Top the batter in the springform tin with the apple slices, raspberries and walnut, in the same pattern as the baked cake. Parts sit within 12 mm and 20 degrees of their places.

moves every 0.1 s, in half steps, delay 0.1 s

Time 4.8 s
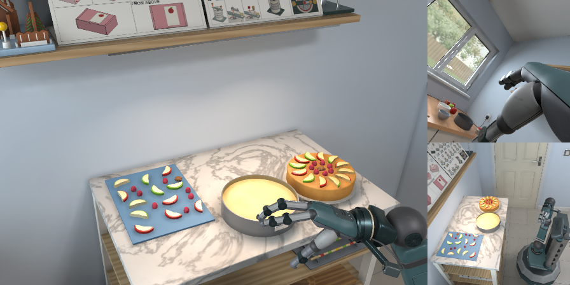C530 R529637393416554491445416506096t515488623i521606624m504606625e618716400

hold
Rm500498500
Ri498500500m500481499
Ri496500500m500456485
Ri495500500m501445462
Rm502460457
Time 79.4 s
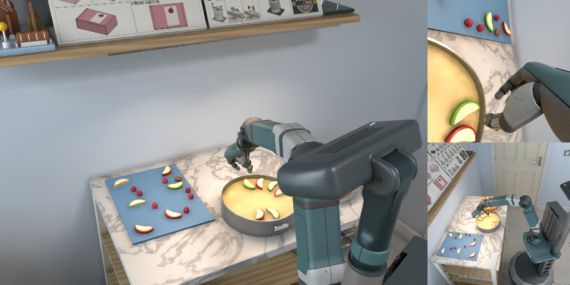C530 R522698548537590524423515562019t515523624i515571625m507544574e551623437

R383512512490538541500
R383518512490538541500
R385520513488538539500
R386524511486538538500
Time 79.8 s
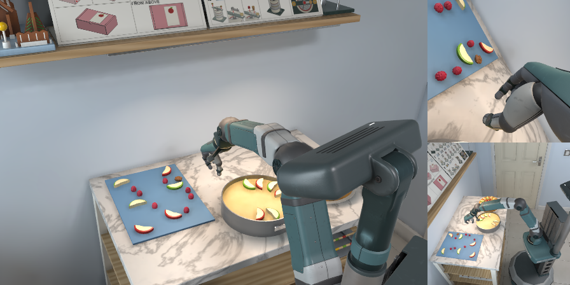C530 R497701550515598509442501581019t515523624i515571625m507544574e544627444

R392526510486538538500
R399528510486536536500
R419524507488528528500
R444520504493518519500
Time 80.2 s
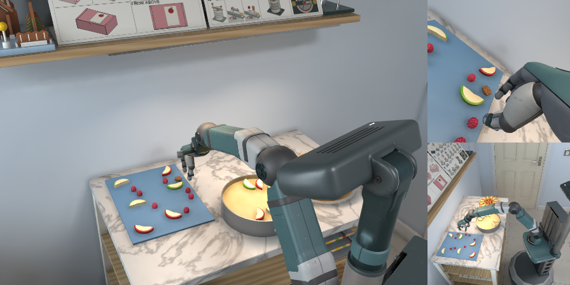C530 R475707552490599498465499594019t515523624i515571625m507544574e535633451

R469512500498510511500
R488506500500504504500
hold
hold
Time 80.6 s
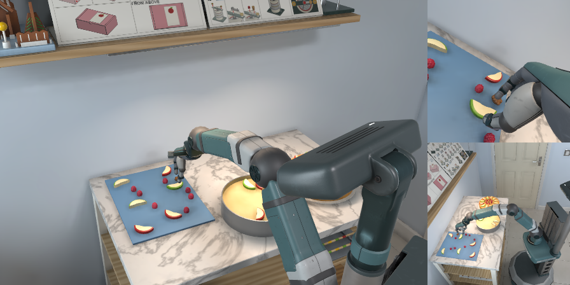C530 R469709553483598496471499596019t515523624i515571625m507544574e532636454

R494516499
R489534498500498500500
R489542498
R494538499
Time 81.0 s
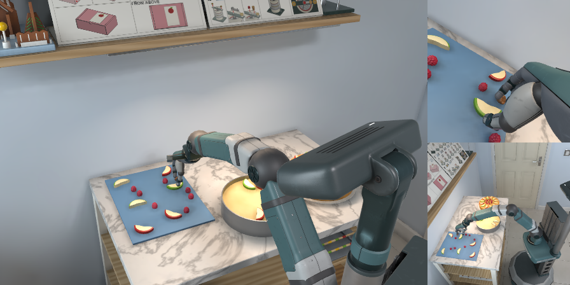C530 R467714553483599496470499595019t515523624i515571625m507544574e531637454

R497528498
R498516499
R500506500
hold
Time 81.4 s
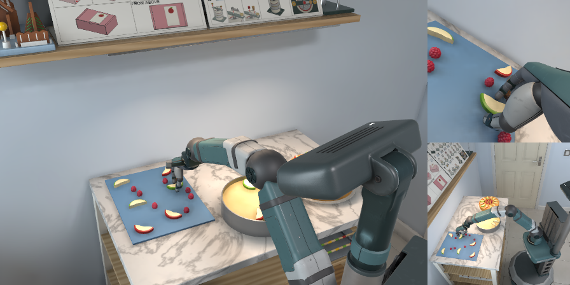C530 R467719552483598496470499595019t515523624i515571625m507544574e530639456

Rt500505500i500495500
R500502500i501490500
Rt500505500i500493500
Rt500504500i500495500
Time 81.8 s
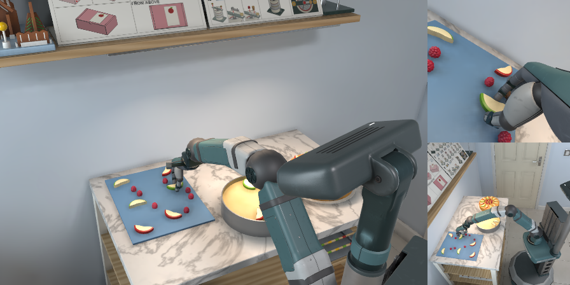C530 R467719552483598496470499595012t515527624i515565625m507544574e530639456

Rt500502499i500499499
Rt501503499i501497499m500500498
Rt501505499i501495499m500500497
Rm500500497
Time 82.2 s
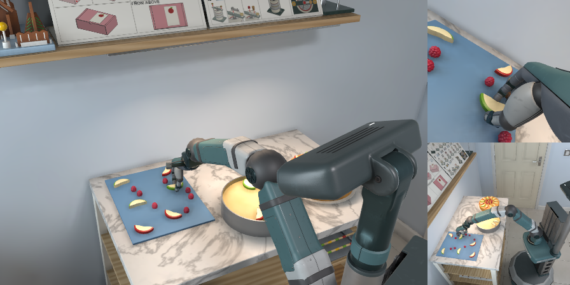C530 R467719552483598496470499595011t515528624i515564625m507544573e530639456

Rt500505499m500500497
hold
hold
R500486500
R504472498501498498500
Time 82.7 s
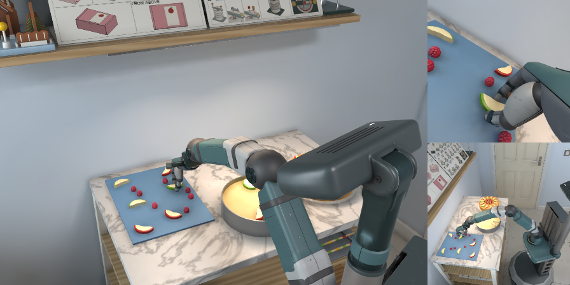C530 R467719552483598496470499595011t515528624i516564625m507544570e530639456

R521450485503494495500
R540436468503488490500
R562440446506482482500
R580454432507476476500
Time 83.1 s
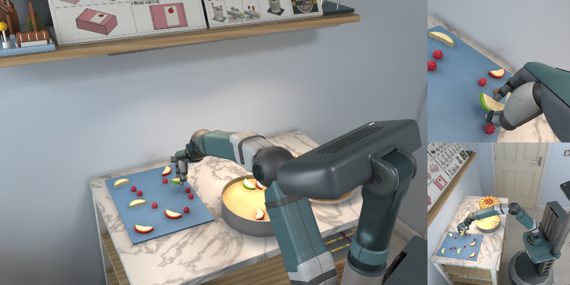C530 R473708548488599498464498593011t515528624i515564626m507544570e533634451

R592466424508472475500
R595472422508472475500
R597480420506472474500
R599484419505472473500
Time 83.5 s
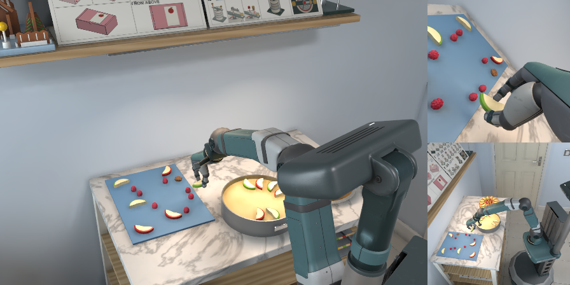C530 R492701532506600504447500585011t515528624i515564626m507544570e544623435

R601488420505472473500
R598490421505474473500
R593494425504476474500
R584498434504478477500
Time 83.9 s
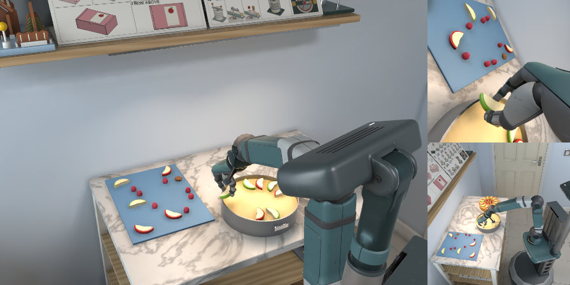C530 R513699516523597512432507573011t515528624i515564626m507544570e554617416

R563502454503484483500
R540504472500492488500
R521504489499496495500
hold
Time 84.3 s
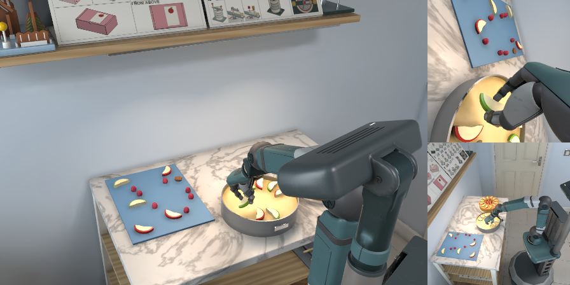C530 R524699507531594516426513566011t515528624i515564626m507544570e560616403

hold
hold
hold
hold
R497508498
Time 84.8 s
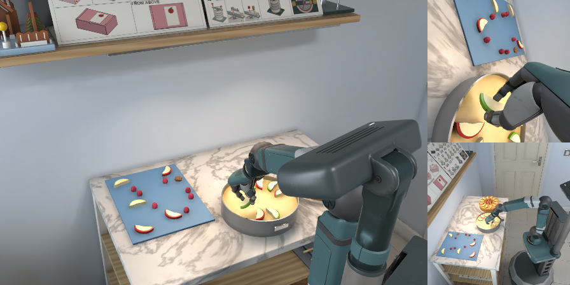C530 R525699507532593516426514566011t515528624i515564626m507544570e560616403

R493516496500498500500
R491522495
R491524495500496500500
R493524496
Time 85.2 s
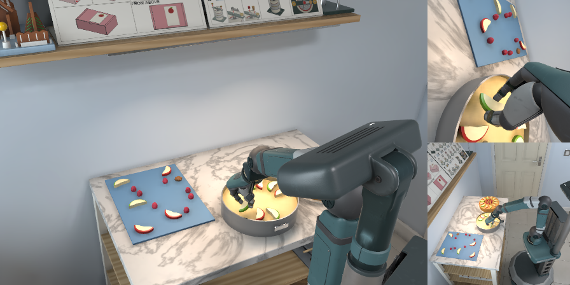C530 R523703506532593517425514565011t515528624i515564626m507544570e560616404

R497520498
R505518503500502500500
R510518506500504500500
R508514507
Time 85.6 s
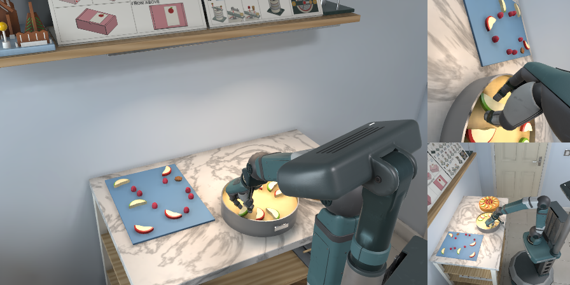C530 R524707506532593517425514565011t515528624i515564626m507544570e559616405

R504510505t500503499i500497499m500500499
Rt500501500i500499500
Rt500499500i500501500m500500501
Rt500497500i500503500m500500501
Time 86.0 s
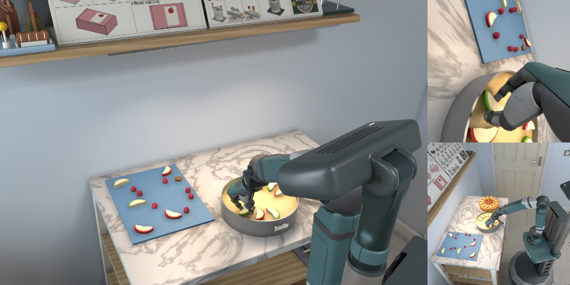C530 R524709507532593516426514566012t515527624i515564626m507544569e558616407

Rt500496500i500504500
hold
Rt500499500i500503500m500500502
hold
Rm500500502
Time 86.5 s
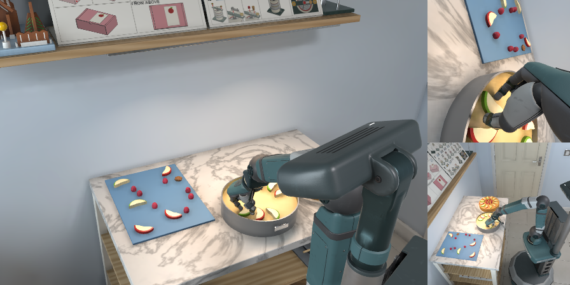C530 R524709507532593516426514566017t515524624i515569626m507544571e558616407

Rm499500502
hold
Rm500500502
hold
R500498500m500500501
R500486500
R494472499499502502500t500498500i499502500
R473458495498506508500
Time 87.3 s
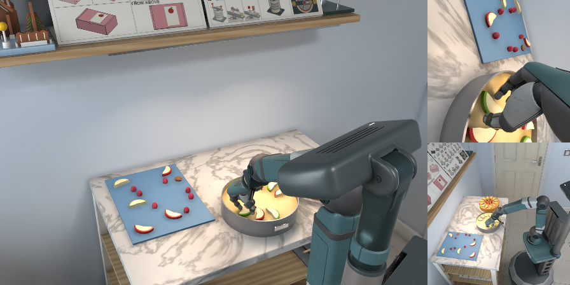C530 R524707507532593516426514566018t515524624i516570626m506544574e559616406

R444452492497510517500t500498500i500502500
R413464490496516526500
R391484488492522533500
R378502486490524536500
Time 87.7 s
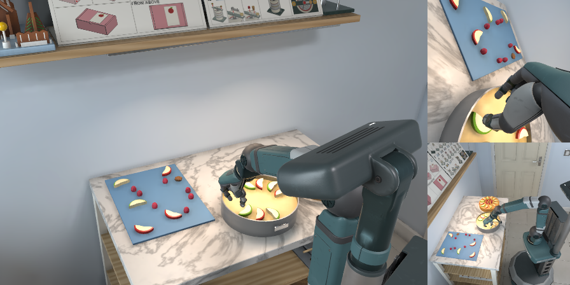C530 R514699505523597513430507571021t515522624i515572626m506544574e559616405

R375512484487526537500
R376516482486526538500
R375520484485526537500
R376524482483526536500
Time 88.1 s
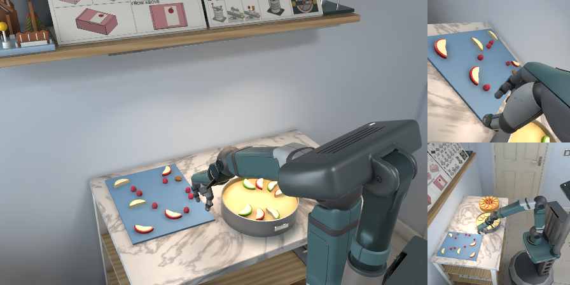C530 R488700502499600502444497582021t515522624i515572626m506544574e555617412

R378526483482526538500
R385528482481524535500
R398528483483522532500
R426526488487516522500
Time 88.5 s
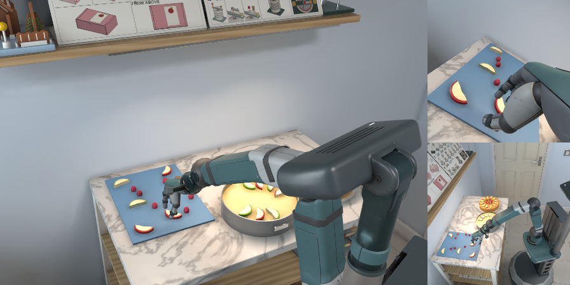C530 R463705499473596492460497592021t515522624i515572626m506544574e546618420

R454518491492510514500
R480510495496504507500
R492504498
hold
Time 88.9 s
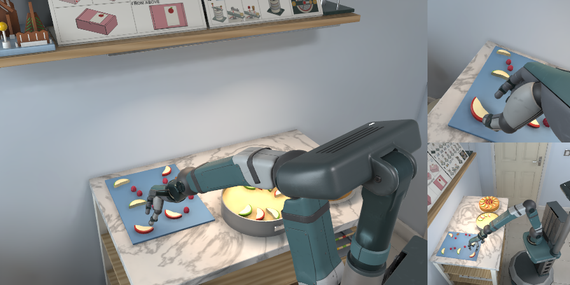C530 R452709497462592488468499595021t515522624i515572626m506544574e540620424

hold
R493512496
R487522495500498500500
R481532496500496500500
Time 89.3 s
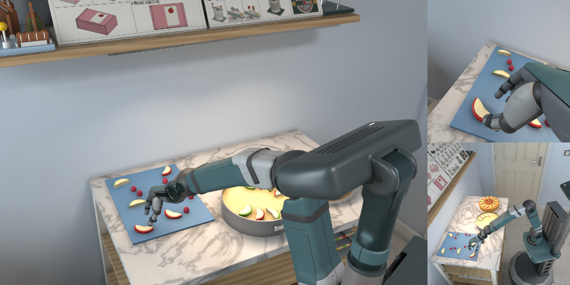C530 R451710497461591488468499595021t515522624i515572626m506544574e539621424

R482534494
R489530496
R495524497
R498516499
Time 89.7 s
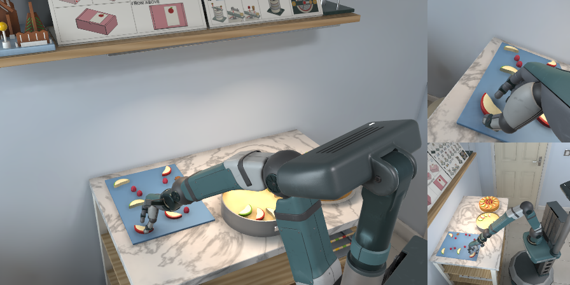C530 R447717496462591487466499594021t515522624i515572626m506544574e536622427

R500510500
R500504500
hold
Rt500506500i499493500
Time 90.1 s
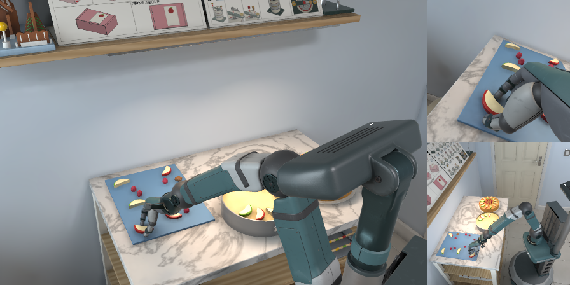C530 R447719496462591487466499594021t515522624i515572626m506544574e534623428

Rt501502500i500497500
Rt500505499i500495499m500500498
Rt500505499i500495499m500500497
Ri500496499m500500497
